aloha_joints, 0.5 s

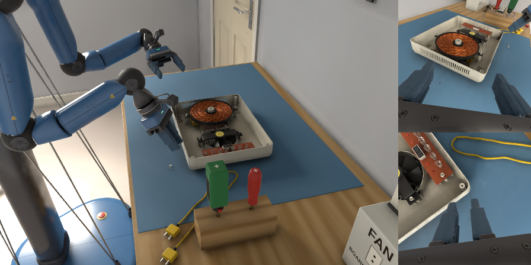R joints -5 -15 129 -15 -88 -151, 423 -243 97, 44 -22 -87, -45 -89 0, 22. L joints 26 1 99 71 -97 98, 486 179 139, 34 -87 -35, -93 -36 0, 94. Torso joints 715. Base. Camera 322 -1040 690, 18 80 -57, 97 -24 -3
[0.446, 0.026, 1.727, 1.233, -1.701, 1.714, 1.00, -0.092, -0.268, 2.251, -0.265, -1.535, -2.628, 0.24, 0.715, 0.000, 0.000, 0.000]

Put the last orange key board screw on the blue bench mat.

[0.446, 0.026, 1.727, 1.233, -1.701, 1.714, 1.00, -0.122, -0.294, 2.140, -0.420, -1.103, -2.584, 0.24, 0.715, 0.000, 0.000, 0.000]
